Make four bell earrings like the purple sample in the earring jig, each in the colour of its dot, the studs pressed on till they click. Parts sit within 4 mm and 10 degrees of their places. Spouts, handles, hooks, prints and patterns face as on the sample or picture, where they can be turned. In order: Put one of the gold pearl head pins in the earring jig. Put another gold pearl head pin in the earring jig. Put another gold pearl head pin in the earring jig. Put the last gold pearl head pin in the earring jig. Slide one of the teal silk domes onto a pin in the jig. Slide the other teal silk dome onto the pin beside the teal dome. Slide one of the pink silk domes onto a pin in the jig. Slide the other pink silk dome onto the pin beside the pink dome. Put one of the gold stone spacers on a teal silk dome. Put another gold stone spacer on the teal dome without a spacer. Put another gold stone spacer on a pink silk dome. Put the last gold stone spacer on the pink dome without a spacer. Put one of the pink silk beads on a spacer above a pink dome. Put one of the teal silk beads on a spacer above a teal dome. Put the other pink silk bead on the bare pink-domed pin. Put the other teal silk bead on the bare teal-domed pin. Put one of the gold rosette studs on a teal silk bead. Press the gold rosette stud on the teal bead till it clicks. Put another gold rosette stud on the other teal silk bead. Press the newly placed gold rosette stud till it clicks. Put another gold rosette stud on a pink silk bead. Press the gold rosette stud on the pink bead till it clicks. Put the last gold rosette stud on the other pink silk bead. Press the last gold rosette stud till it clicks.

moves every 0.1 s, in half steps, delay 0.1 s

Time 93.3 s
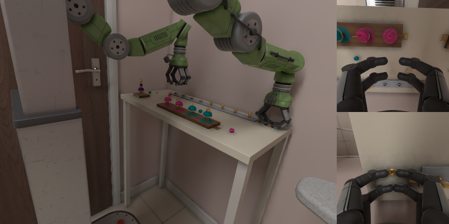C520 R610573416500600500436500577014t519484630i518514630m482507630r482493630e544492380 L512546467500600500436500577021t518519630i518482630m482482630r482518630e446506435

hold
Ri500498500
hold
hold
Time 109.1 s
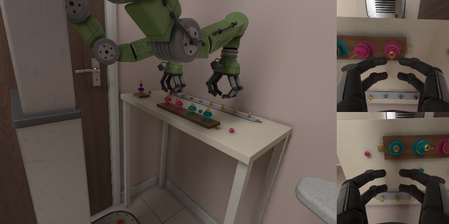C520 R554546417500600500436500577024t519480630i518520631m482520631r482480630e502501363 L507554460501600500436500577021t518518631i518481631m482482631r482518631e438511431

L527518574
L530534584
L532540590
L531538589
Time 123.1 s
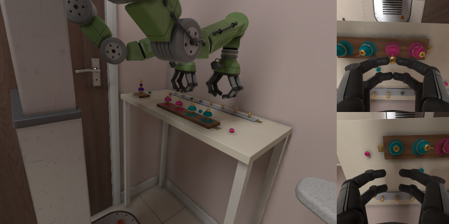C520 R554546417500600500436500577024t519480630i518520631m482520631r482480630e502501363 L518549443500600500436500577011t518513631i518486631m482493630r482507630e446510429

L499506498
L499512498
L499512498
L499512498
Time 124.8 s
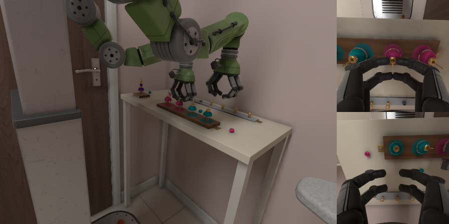C520 R554546417500600500436500577024t519480630i518520631m482520631r482480630e502501363 L519560443500600500436500577011t518513631i518486631m482493630r482507630e445514429

Lt500501500i500499500m500499500r500501500
Lt500502500i500498500m500498500r500502500
L497498499t500503500i500497500m500497500r500503500
L497496499t500503500i500496500m500496500r500504500
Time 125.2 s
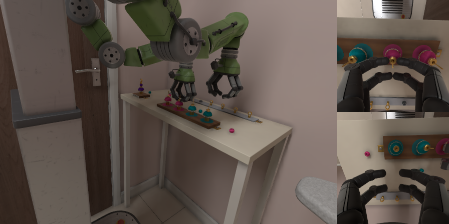C520 R554546417500600500436500577024t519480630i518520631m482520631r482480630e502501363 L519560443500600500436500577014t518515630i518485631m482492631r482509630e445514429

R500498496 L499488498t500504500i500495500m500490500r500509500
R502498492500502500500 L499480498t500499500i500499500m500494500r500505500
R506506483500508500500 L498464501t500503500i500497500m500492500r500508500
R511518471500512500500 L497450502i500499500r500505500
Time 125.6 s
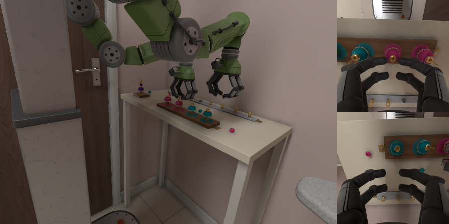C520 R555546416500600500437500577024t519480630i518520631m482520631r482480630e502501362 L519557443500600500436500577020t518517630i518481631m482484631r482515630e445514429

R516534456500516500500 L491446512
R522548446500520500500 L484452528t500501500
R522556443500524500500 L474468547
R523556445499524498500 L465484564
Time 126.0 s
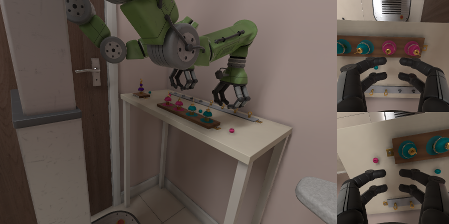C520 R559555406499600501448499585024t519480630i518520631m482520631r482480630e501505359 L517546447500600500436500577025t518520630i518480631m482480631r482520630e446510430

R522552450499520498500 L460496579
R517544458499516498500 L457502585
R512530470499512498500 L455504586
R507516480499508498500 L456502583
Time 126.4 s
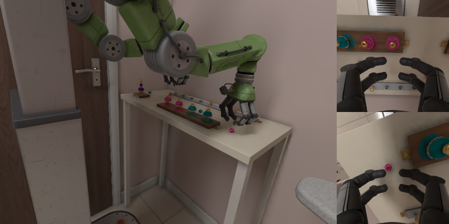C520 R564566396500600500460500592024t519480630i518520631m482520631r482480630e499509356 L508546464500600499436501577025t518520630i518480631m482480631r482520630e443508433

R501506490 L460502574
L465502564
L475500545
L486500527
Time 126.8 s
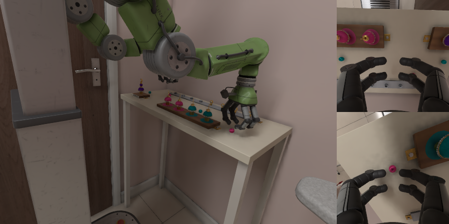C520 R565567394500600500462500593024t519480630i518520631m482520631r482480630e498510355 L501546480500600499436501577025t518520630i518480631m482480631r482520630e441508436

L493500511
hold
hold
hold
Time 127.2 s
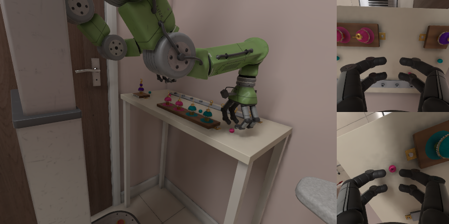C520 R565567394500600500462500593024t519480630i518520631m482520631r482480630e498510355 L499546482500600500436500577025t518520630i518480631m482480631r482520630e441508437

R500510500
R502520499
R501524497
R499522498t500503500i500497500m500497500r500503500
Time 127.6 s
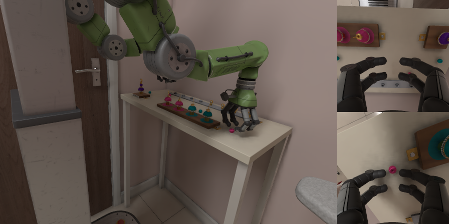C520 R565570394500600500462500593024t519480630i518520631m482520631r482480630e499510355 L499546482500600500436500577025t518520630i518480631m482480631r482520630e441508437

R499516498t500505500i500495500m500495500r500505500
R497510499t500505500i500495500
R497504499t500504500i500495500m500495500r500505500 L497498499
Ri500495500m500495500r500505500
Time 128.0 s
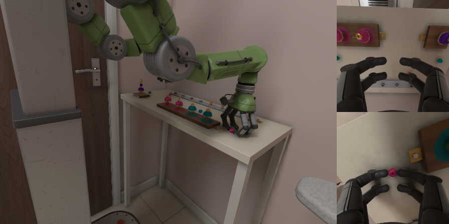C520 R565573394500600500462500593015t519484630i518516631m482516630r482485630e499511355 L499546482500600500436500577025t518520630i518480631m482480631r482520630e441508437

R498502497t500497500i500500499m500495500r500505500
Rt500497500i500501500m500495500r500505500
Ri500501500m500495500r500505500
Rm500495500r500505500
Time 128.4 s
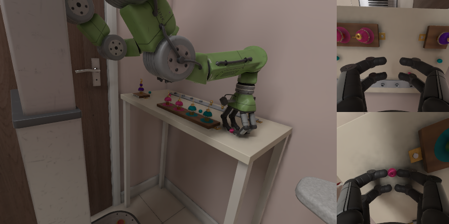C520 R565573394500600500462500593017t519483630i518515630m482510630r482490630e499511355 L499546482500600500436500577025t518520630i518480631m482480631r482520630e441507437

Rm500495500r500505500
R497502499t500503499i500498499m500499499r500501499
Rt500504499i500497499m500498499r500502499
R497502499501500502500
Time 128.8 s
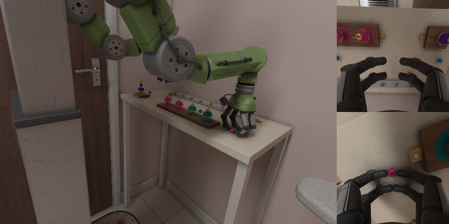C520 R565573394500600500462500593015t519484630i518515630m482507630r482493630e499511355 L499546482500600500436500577025t518520630i518480631m482480631r482520630e441507437

Ri500497499
Rt500502500
hold
R497492499i500497499
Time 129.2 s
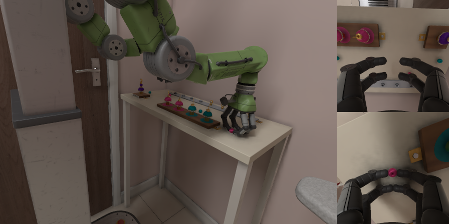C520 R565573394500600500462500593014t519485630i518515630m482507630r482493630e499511355 L499546482500600500436500577025t518520630i518480631m482480631r482520630e441507437

R497480499
R499460498
R499442498
R495430503
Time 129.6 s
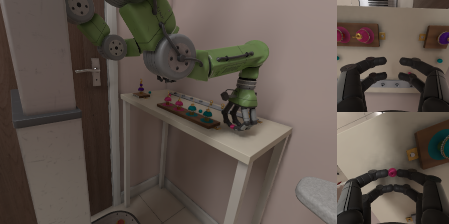C520 R565567394500600500462500593014t519485631i518515630m482507630r482493630e499510355 L499546482500600500436500577025t518520630i518480631m482480631r482520630e441507437

R489428509
R476436523
R462450538
R446468554
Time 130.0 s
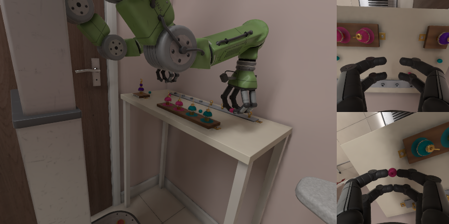C520 R562553398500600500462500593014t519485631i518515630m482507630r482493630e499506356 L499546482500600500436500577025t518520630i518480631m482480631r482520630e441507437

R435480568
R428486572
R427486573
R428486574
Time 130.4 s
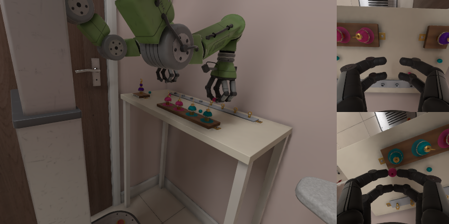C520 R548549412500600500462500593014t519485631i518515630m482507630r482493630e497505357 L499546482500600500436500577025t518520630i518480631m482480631r482520630e441507437

R429488573
R428488574
R427488573
R431490568
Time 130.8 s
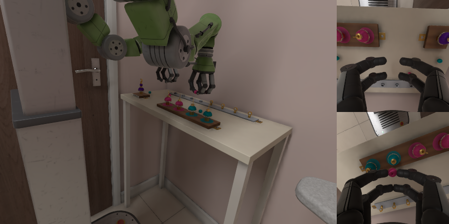C520 R533546429500600500462500593014t519485631i518515630m482507630r482493630e498505362 L499546482500600500436500577025t518520630i518480631m482480631r482520630e441507437

R438496561
R454506548
R468512532
R485514513
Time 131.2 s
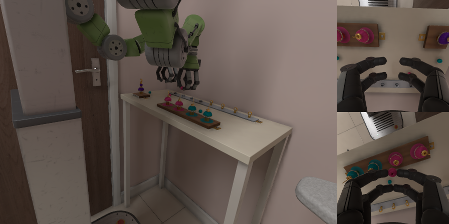C520 R521546441500600500462500593014t519485631i518515630m482507630r482493630e498505370 L499546482500600500436500577025t518520630i518480631m482480631r482520630e441507437

R495512503
R499508498
hold
hold
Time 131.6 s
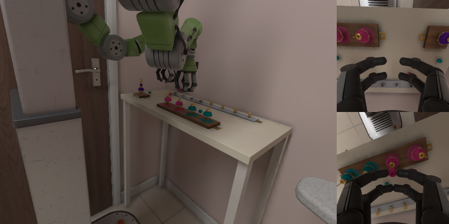C520 R520549442500600500462500593014t519485631i518515630m482507630r482493630e497507371 L499546482500600500436500577025t518520630i518480631m482480631r482520630e441507437

hold
R498506497
R498512497
R499514498
R501512497
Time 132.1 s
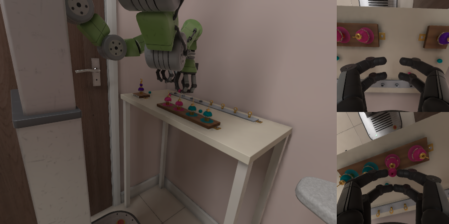C520 R519550442499600500462500593014t519485631i518515630m482507630r482493630e497508371 L499546482500600500436500577025t518520630i518480631m482480631r482520630e441507437

R499512498
R499514498
R499516498
R499518498
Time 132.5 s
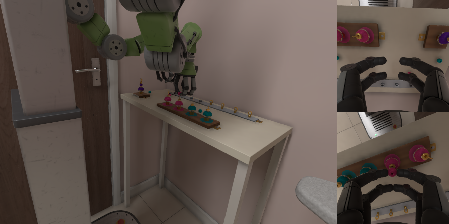C520 R520553442499600500462500593014t519485631i518515630m482507630r482493630e497509370 L499546482500600500436500577025t518520630i518480631m482480631r482520630e441507437

R499518498
R499514498
hold
hold
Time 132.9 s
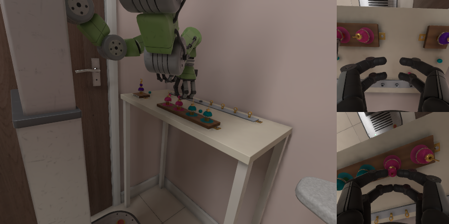C520 R520557442499600500462500593014t519485631i518515630m482507630r482493630e497510370 L499546482500600500436500577025t518520630i518480631m482480631r482520630e441507437

hold
hold
R501500497i500499500m500499499r500501499
R501502497t500500499i500499500m500499500r500501500
Rt500499500i500501500m500501500r500499500
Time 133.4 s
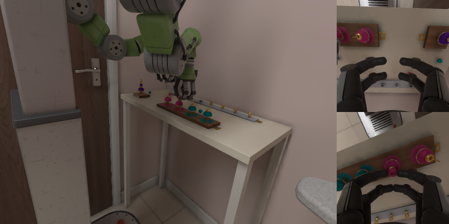C520 R520557442499600500462500593014t519485631i518515630m482507630r482493630e497510370 L499546482500600500436500577025t518520630i518480631m482480631r482520630e441507437

R499498498t500498500i500502500m500502500r500498500
Rt500497500i500503500m500503500r500497500
R499496498t500497500i500503500m500503500r500497500
R499488498t500495500i500506500m500511500r500489500
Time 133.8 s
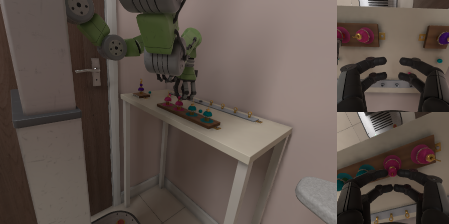C520 R520558442499600500462500593018t519483631i518517631m482509630r482492630e497510370 L499546482500600500436500577025t518520630i518480631m482480631r482520630e441507437

R499480498t500498500i500504500r500489500
R499468498i500501500m500508500
R503460498r500496500
R514466501499494498500
